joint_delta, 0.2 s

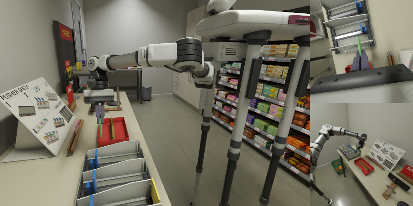R joints -58 111 99 97 -91 -96 49, 751 185 134, -4 42 -91, 100 8 0, 3. Torso joints 664. Base. Camera 655 819 404, -17 -94 -30, -98 17 3

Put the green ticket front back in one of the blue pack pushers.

R392513468594498504507497 B500500500
